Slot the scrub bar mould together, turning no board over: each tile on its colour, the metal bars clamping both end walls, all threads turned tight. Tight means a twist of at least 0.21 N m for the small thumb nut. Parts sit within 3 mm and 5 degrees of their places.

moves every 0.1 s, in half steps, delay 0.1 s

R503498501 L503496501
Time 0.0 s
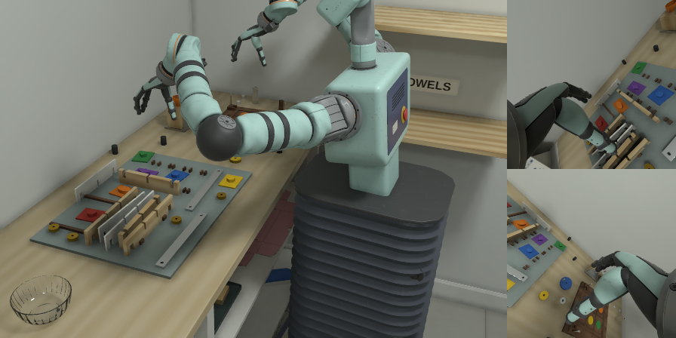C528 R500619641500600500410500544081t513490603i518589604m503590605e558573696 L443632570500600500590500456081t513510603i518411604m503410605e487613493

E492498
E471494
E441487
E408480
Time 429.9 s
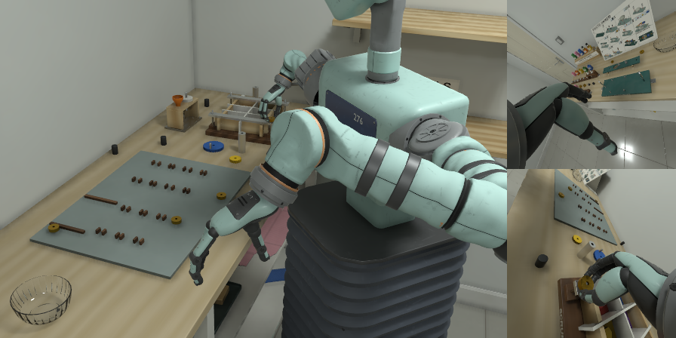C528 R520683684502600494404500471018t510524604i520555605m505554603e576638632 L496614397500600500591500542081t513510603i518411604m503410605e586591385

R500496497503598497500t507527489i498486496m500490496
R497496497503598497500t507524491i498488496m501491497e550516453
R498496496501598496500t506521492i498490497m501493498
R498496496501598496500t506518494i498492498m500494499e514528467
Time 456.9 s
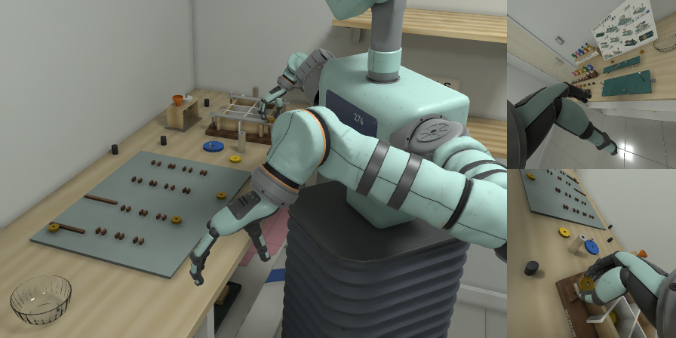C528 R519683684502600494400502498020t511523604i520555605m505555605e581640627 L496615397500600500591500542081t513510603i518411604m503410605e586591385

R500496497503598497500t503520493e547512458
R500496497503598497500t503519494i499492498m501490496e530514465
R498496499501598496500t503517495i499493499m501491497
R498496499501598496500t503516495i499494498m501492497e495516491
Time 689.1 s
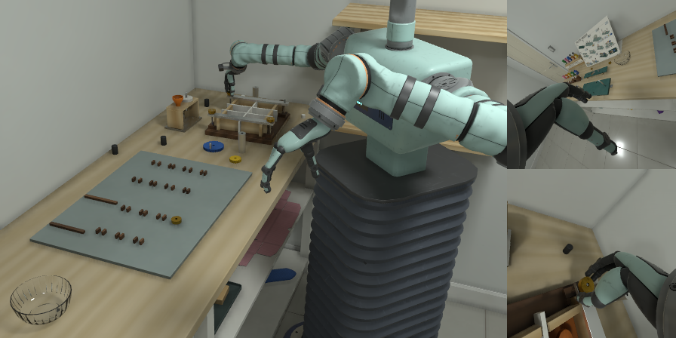C528 R482683747498600496471503596031t512517604i520560605m505561605e561633702 L520615457500600500591500542081t513510603i518411604m503410605e610590446

R503496500500502500500t500505500i500495500m501495500
R503496500500506500500i500495500m500494500
R503496500500520500500t500504500i500496500
R503496500500536500500t500505499i500497499m500497499
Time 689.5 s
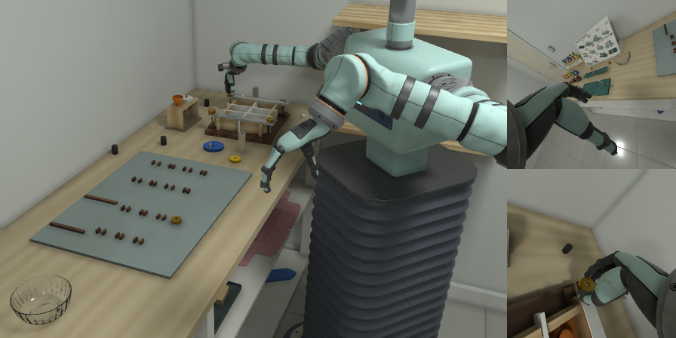C528 R482683747498600496475504597023t513521604i520556606m505556606e559633702 L520615457500600500591500542081t513510603i518411604m503410605e610590446

R501498498498556499500t502518495i499491497m500492496
R501498498498574496500t504529489i498487495m499487494
R500496500498582496500t505530488i498486495m499487494
R500496500498582496500i498485495m499487494
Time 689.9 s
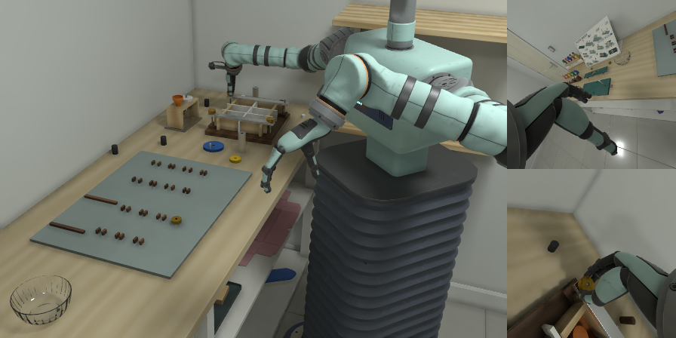C528 R482683747497600496521505598019t511523604i520554605m505554605e546636699 L520615457500600500591500542081t513510603i518411604m503410605e610590446

R500496500498580496500t506527489i498487496m500488495
R500496500498574496500t506524491i498488496m500489496
R501496498498544496500t506521493i498490497m501491497
R501496498498514499500t505518494i498491497m501492497
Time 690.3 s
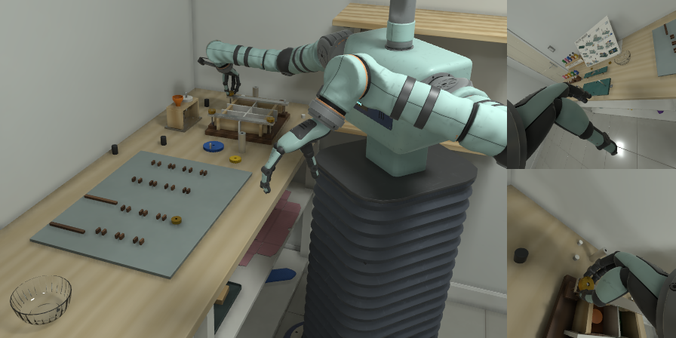C528 R482683747497600496570505571018t511523604i520555605m504554605e530635693 L520615457500600500591500542081t513510603i518411604m503410605e610590446

R503496500t505515496i498492498m500493498
Rt504513496i499493498m500494497
R500496500500498500500t503510498i499495499m500496499
R500496500502484501500t500504499i500498499m500499499
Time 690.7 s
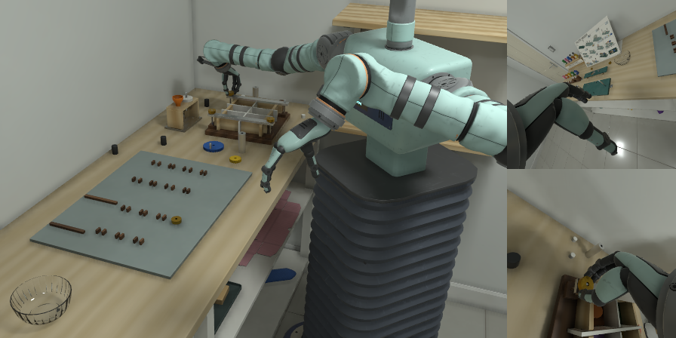C528 R482683747498600495572505570020t512522604i520555605m505554605e529635692 L520615457500600500591500542081t513510603i518411604m503410605e610590446

R500496500500466503500t499500500i500501500m500501500e545502521
R502496501500444503500t499499500m500501500
R502496501502428504500t500498500i500501500m500502500
R503496500502424504500t500498500i500502500m500502500
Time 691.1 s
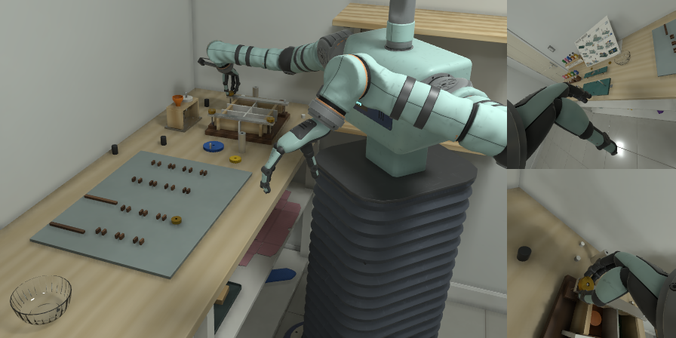C528 R482683747498600496546505589023t511521604i520557605m505557606e543635698 L520615457500600500591500542081t513510603i518411604m503410605e610590446

R501498498502424504500t500496500i500504500m500504500
R501498498502426504500i500503500
R504496498500436503500t500498500
R504496498500462503500t501500500
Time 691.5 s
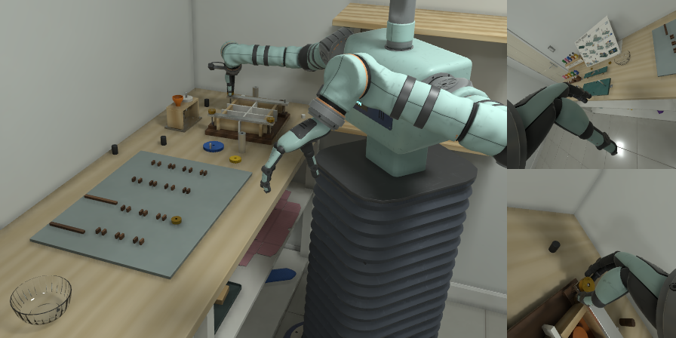C528 R482683747498600496491504600030t511517604i520560605m505560606e557633702 L520615457500600500591500542081t513510603i518411604m503410605e610590446

R502496501
hold
hold
R503496500499502502500t501503500i500498500m500496500
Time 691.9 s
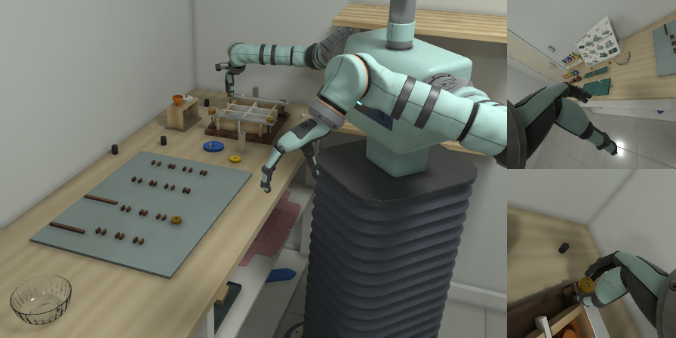C528 R482683747498600496480503598030t512518604i520560605m505561606e559633702 L520615457500600500591500542081t513510603i518411604m503410605e610590446

R503496500500508500500t501505500i500495500m500494500
R503496500498520499500
R503496500498534499500t500499500i500495500m500496500
R500496500500550497500t501509498i499497499m500496498
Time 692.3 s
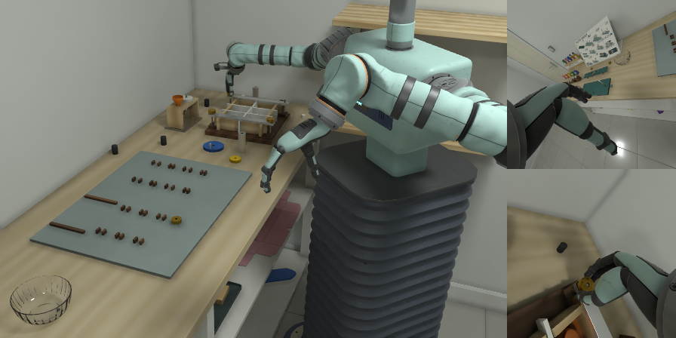C528 R482683747497600495491504600023t512520605i520556605m505556606e555634701 L520615457500600500591500542081t513510603i518411604m503410605e610590446

R500496500498564496500t502521493i499493497m500491495
R501498498498568496500t504531487i498488495m499486493
R501496498500570497500t504531487i498488496
R503494500500572497500t504531487i498487496m499484493
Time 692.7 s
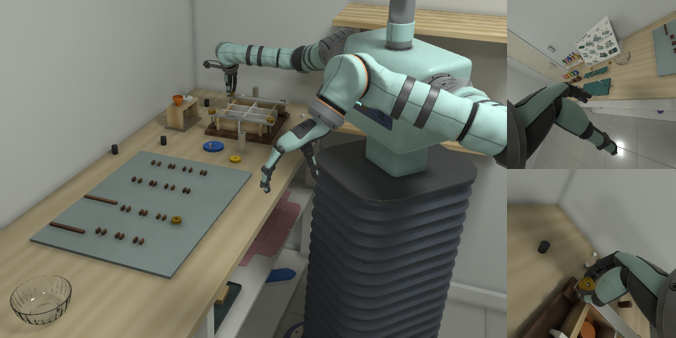C528 R482683747497600495538505592019t513523604i520554604m505555605e541636697 L520615457500600500591500542081t513510603i518411604m503410605e610590446

R503494500498570496500t503527489i498488496m500485494
R504494498500544497500t503528489
R504496498500514500500t503525491i498490497m500487495
R504496498500502500500t502520493i499492498m500489496
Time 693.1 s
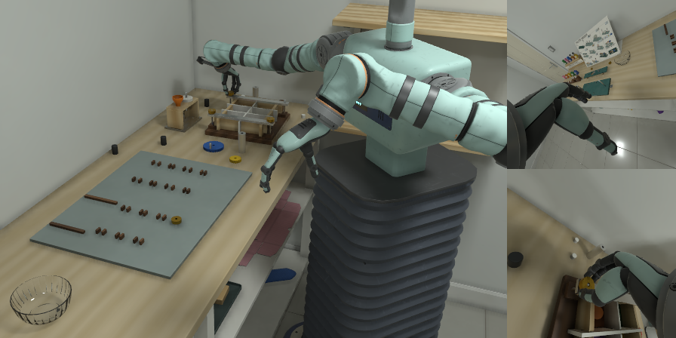C528 R482683747498600496572505569018t513523604i520554604m505555605e530634693 L519615457500600500591500542081t513510603i518411604m503410605e610590446

Rt501513497i499496499m500493498
Rt501512497m500493497
R503496500500496500500t500509498i499496499m500494498
R503496500500484503500t500504499i500499500m500498499
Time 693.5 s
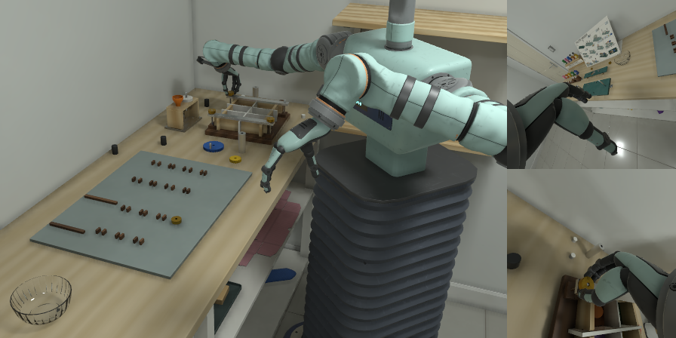C528 R482683747498600496572504570020t513522604i520555605m505555605e529634693 L520615457500600500591500542081t513510603i518411604m503410605e610590446

R504496498500466503500t500500499i501500500m500501500
R504496498500446503500t500499500i500501500
R503496500502430504500t500499500i500502500m500502500e580494532
R504496498502422504500t499498500i500502500m500503500
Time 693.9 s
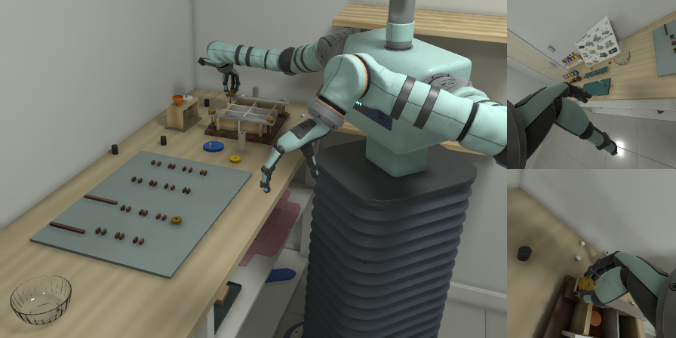C528 R482683747498600496546505588023t514520604i520556605m505557606e543635698 L520615457500600500591500542081t513510603i518411604m503410605e610590446

R504496498502422504500t499497500i500504500m500504500
R503496500502428504500
R501496498502436504500
R501496498500462503500
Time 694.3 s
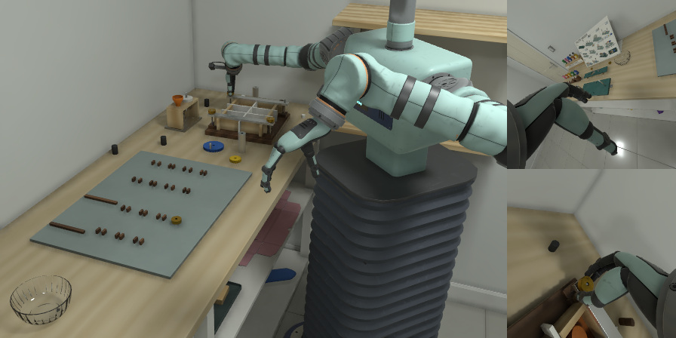C528 R482683747498600496491504600030t513518604i520560605m505561606e558633702 L520615457500600500591500542081t513510603i518411604m503410605e610590446

hold
Rt500501500
hold
Rt500503500i500498500m500497500
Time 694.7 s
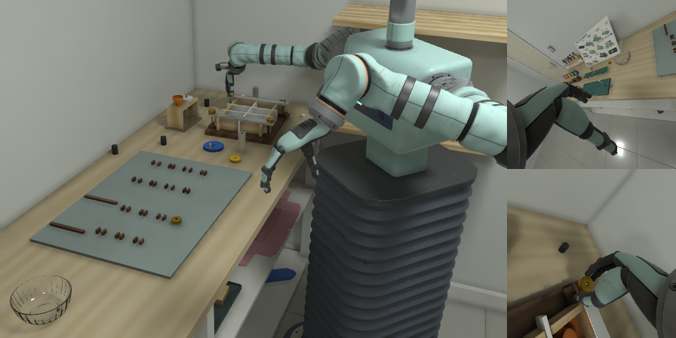C528 R482683747498600496481504598030t513518604i520560605m505561606e559633702 L520615457500600500591500542081t513510603i518411604m503410605e610590446

Rt500505500i500496500m500494500
R503498500500506500500i500496500
R503498500500520500500t500504500i500496500m500495500
R503496500498534499500t500506498m500496498
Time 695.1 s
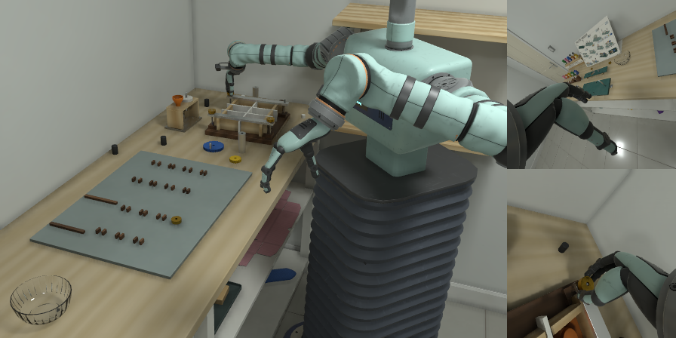C528 R482683747497600496485504599023t513521605i520557605m506557606e557633702 L520615457500600500591500542081t513510603i518411604m503410605e610590446

R501496498498550499500t502520493i499491497m499490495
R501496498498564496500t504531486i498485494m499484492
R502496501498568496500t504529488i498486495m499485493
R503496500500570497500t503529488m499484494
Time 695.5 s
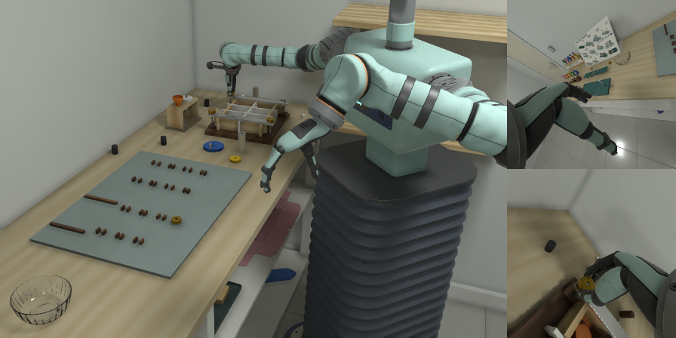C528 R482683747497600495519505598019t513523604i521555605m505556605e549635700 L520615457500600500591500542081t513510603i518411604m503410605e610590446

R503494500500572497500m499485494
R503494500498570496500t503526489i497489496m500486494
R504496498500544497500t503524491i498491497m500488495
Rt502521493i498492498m500490496
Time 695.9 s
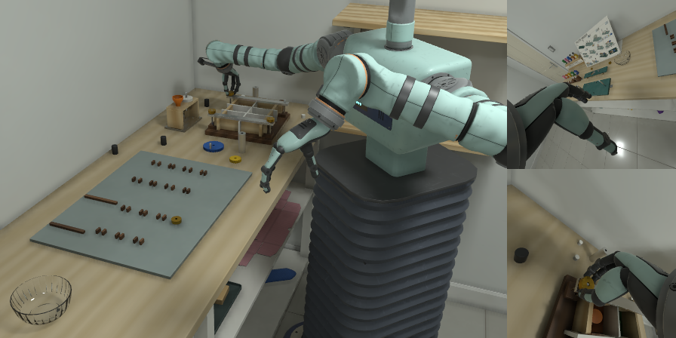C528 R482683747497600495567505574019t513523604i520554604m505555605e532635694 L520615457500600500591500542081t513510603i518411604m503410605e610590446

R504494498500502500500t502519494i499492498
Rt501518494i499493498m500491496
Rt501516495
R503496500500496500500t500512497i499495499m500494498
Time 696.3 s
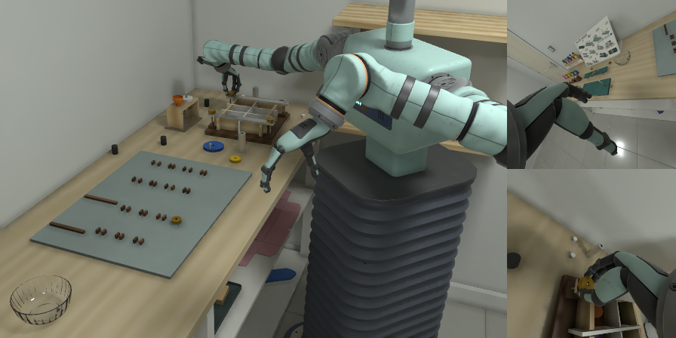C528 R482683747498600496572505569019t513523604i520555605m505555605e530634693 L520615457500600500591500542081t513510603i518411604m503410605e610590446

R503496500502482501500t500504499i500498499m500498499
R503496500500466503500t500499500i500501500m500501500
R503496500500446503500i500501500m500501500
R502496501502430504500t500499500i500502500m500502500
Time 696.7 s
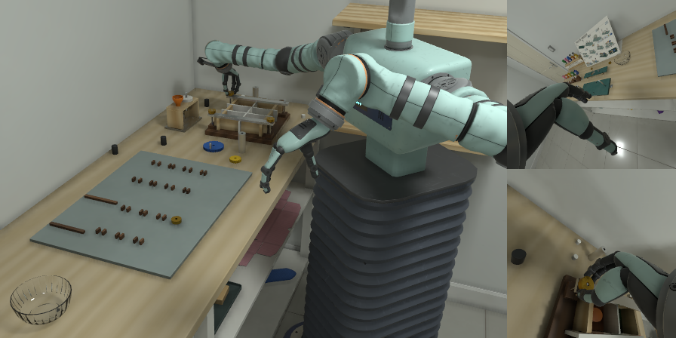C528 R482683747498600496558505582022t514521604i520556605m505556605e539635696 L520615457500600500591500542081t513510603i518411604m503410605e610590446

R503496500502424504500t499498500i500503500m500502500
R504496498502422504500t499497500i500503500m500503500e578484525
R503496500502428504500i500501500
R503496500502436504500i500501500m500502500
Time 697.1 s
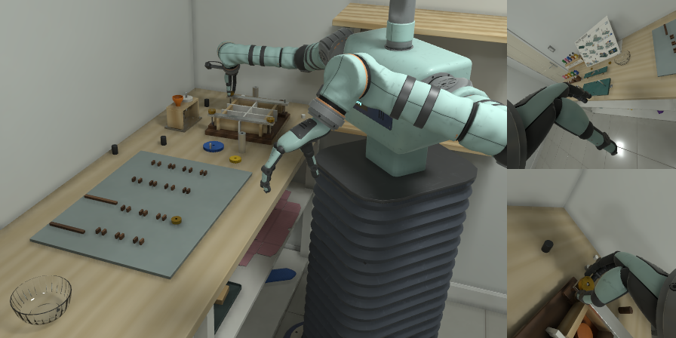C528 R482683747498600496504504600028t514519604i520559605m505559605e555633701 L520615457500600500591500542081t513510603i518411604m503410605e610590446

R501496498500462503500
R500496500499488502500t499500500i500501500
hold
hold
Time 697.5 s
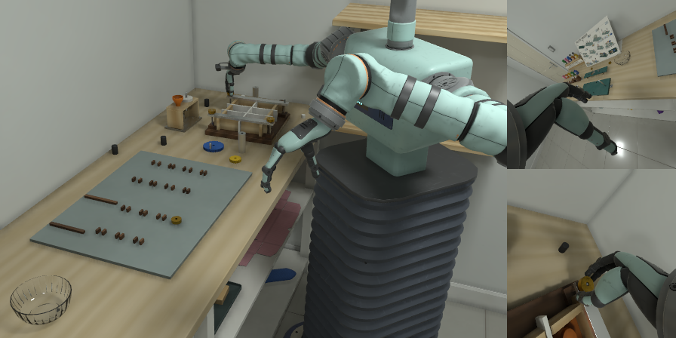C528 R482683747498600496480504598030t513518604i520560605m505560605e559632702 L520615457500600500591500542081t513510603i518411604m503410605e610590446

R503496500500502500500t500503500i500498501m500497500
R503496500500506500500t500505500i500496501m500495500
R501496498500520500500t500505500i500496500m500494500
R501496498498534499500t500501500m500498500
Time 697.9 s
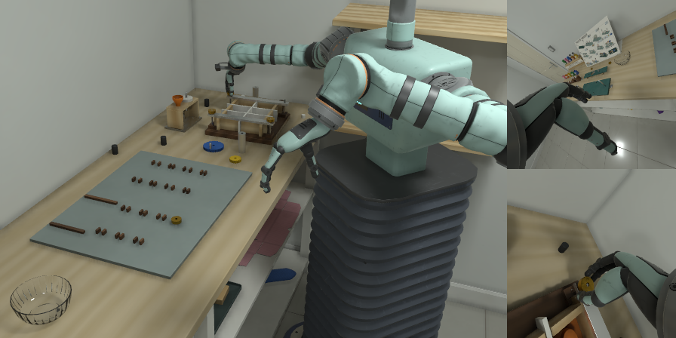C528 R482683747498600496485504599025t513520604i520558606m505557606e557633702 L520615457500600500591500542081t513510603i518411604m503410605e610590446

R501496498498550499500t501508498i499496498m500497498
R501496498500564497500t502517495i498492498m500492496
R501496498498568496500t503525491i498488496m499487494
R501496498498570496500t503528489i498486496m499486494
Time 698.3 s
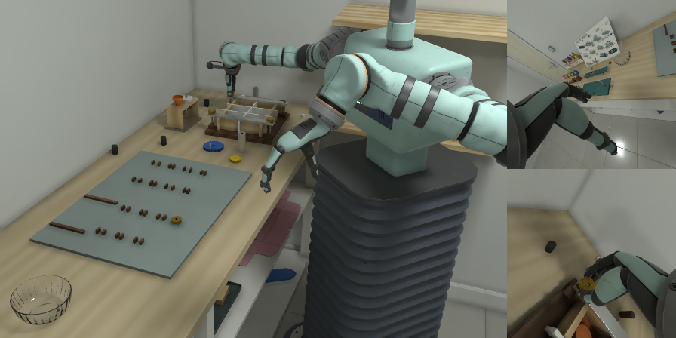C528 R482683747497600495526505597020t513523604i520555605m505556605e545634699 L520615457500600500591500542081t513510603i518411604m503410605e610590446

R503496500498574496500m499486494
R504494498498570496500i498486496m500485494
R504494498500544497500t502525490i498487496m500486494
Rt502522492i498489496m500487495
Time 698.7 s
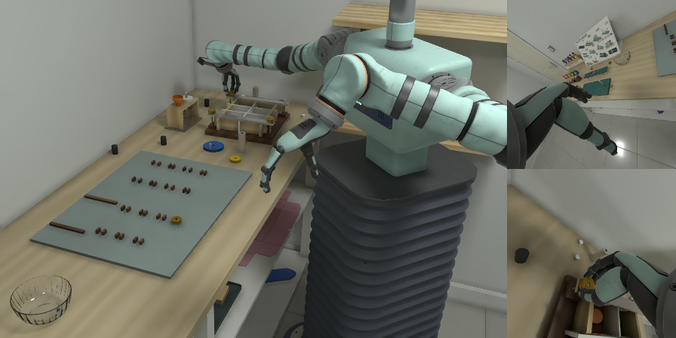C528 R482683747498600495570505571018t513524604i520554605m505556605e530634693 L520615457500600500591500542081t513510603i518411604m503410605e610590446

Rt501517494i499491497m500490496
Rt500510497i499495498m500494498
R503496497500498500500t500508498i499496499m500495499
R503496497500484500500t500503500i499499500m500498500
